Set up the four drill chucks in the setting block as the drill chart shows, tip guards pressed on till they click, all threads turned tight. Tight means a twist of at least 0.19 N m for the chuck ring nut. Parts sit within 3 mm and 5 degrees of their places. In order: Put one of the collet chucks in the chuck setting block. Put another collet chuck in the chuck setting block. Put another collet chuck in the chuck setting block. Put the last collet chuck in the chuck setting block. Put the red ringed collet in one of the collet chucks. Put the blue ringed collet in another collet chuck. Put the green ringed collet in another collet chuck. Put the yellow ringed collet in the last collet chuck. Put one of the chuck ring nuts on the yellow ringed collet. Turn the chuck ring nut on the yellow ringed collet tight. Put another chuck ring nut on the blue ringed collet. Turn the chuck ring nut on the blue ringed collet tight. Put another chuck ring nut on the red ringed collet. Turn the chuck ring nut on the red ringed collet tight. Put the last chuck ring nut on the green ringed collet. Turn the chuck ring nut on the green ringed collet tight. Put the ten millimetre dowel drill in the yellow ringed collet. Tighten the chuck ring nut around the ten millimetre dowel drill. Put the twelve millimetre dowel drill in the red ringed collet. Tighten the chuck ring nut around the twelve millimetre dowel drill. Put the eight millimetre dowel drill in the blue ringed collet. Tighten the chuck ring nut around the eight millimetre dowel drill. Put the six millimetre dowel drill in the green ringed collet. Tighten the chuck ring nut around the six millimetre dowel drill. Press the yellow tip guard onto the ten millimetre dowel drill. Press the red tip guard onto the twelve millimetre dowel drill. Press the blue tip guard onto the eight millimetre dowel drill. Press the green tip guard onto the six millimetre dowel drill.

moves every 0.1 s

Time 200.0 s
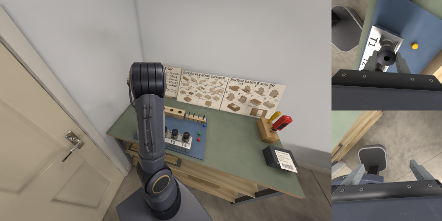C545 R630602233500600500559500420110e574537179 L482657365500600500500500600041e492538315 E554545

L499500499500556500500
L499500499500556500500
L499500499500557500500
L499500498500558500500
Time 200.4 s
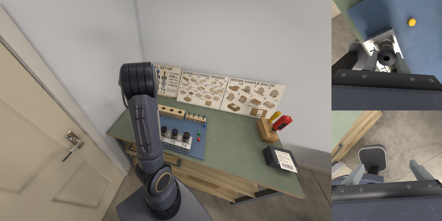C545 R630602233500600500559500420110e574537179 L482657365500600500579500561041e486538314 E554545

L499500498500557500500
L499500498500557500500
L499500499500557500500
L499500499500557501500
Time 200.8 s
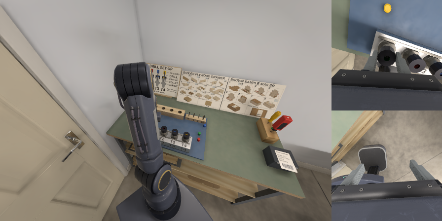C545 R630602233500600500559500420110e574537179 L482657365501600500600500492041e483538314 E554545

L499500499500557501500
L499500498500557500500
L499500499500557500500
L499500499500558500500
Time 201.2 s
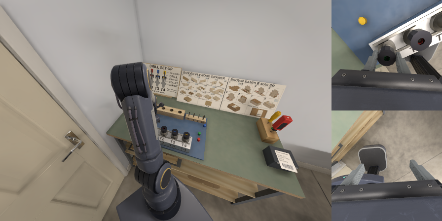C545 R630602233500600500559500420110e574537179 L482657365500600500562500422041e481539314 E554545

L499500499500557500500
L499500499501557500500
L499500499501556500500
L499500499500557500500
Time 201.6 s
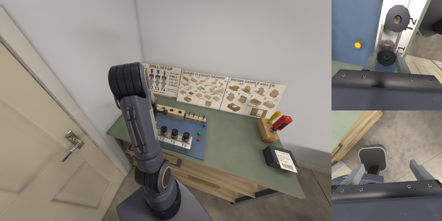C545 R630602233500600500559500420110e574537179 L482657365500600500485500401041e480539314 E554545

L499500499500557500500
L499500499501553500510
L499499499501535500500
hold
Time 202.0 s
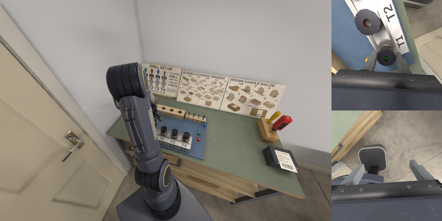C545 R630602233500600500559500420110e574537179 L482657364500600500425500434044e479539313 E554545

L499500499500502500500
L500500499500496500500
L500499499500478500500
L500499499500458500500
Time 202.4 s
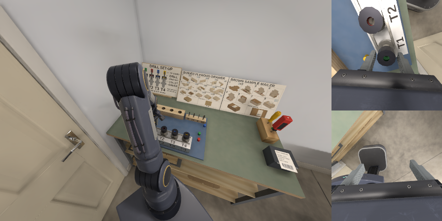C545 R630602233500600500559500420110e574537179 L482657364500600500432500427051e479539313 E554545

L499499499500447500500
L499499500500445500500
L499499500500446500500
L500500499500445500500
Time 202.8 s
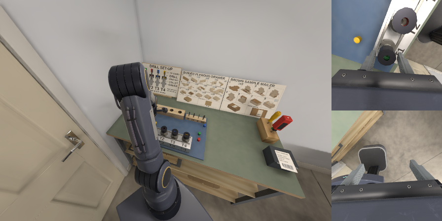C545 R630602233500600500559500420110e574537179 L482657365500600500511500401051e480539314 E554545

L500500499500444500500
L500500499500444500500
L500499499500445500500
L499499499500446500500e507499500
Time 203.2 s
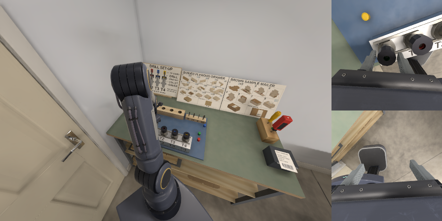C545 R630602233500600500559500420110e574537179 L482657364500600500579500439051e481539314 E554545

L499499499500446500500
L500500499500445500500
L499500499500445500500
L499499499500446500500
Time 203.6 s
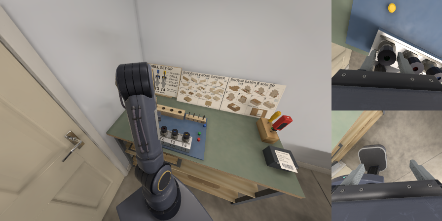C545 R630602233500600500559500420110e574537179 L482657364500600500599500512051e484539314 E554545

L499499499500445500500
L500499499500445500500
L500500499501445500500
L499500499501445500500
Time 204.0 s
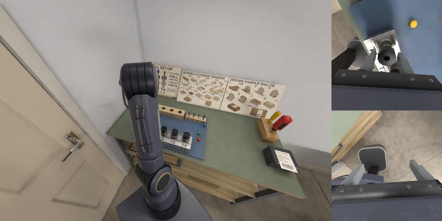C545 R630602233500600500559500420110e574537179 L482657364500600500560500580051e486538314 E554545

L499499499500445500500
L500499499500446500500e515500503
L500499499500445500500
L500500499500445500500
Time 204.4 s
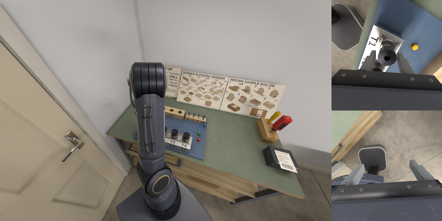C545 R630602233500600500559500420110e574537179 L482657364500600500485500599051e492539315 E554545

L499500499500444500500
L499499499500446500500
L499499499501446500500
L500499500501447500500
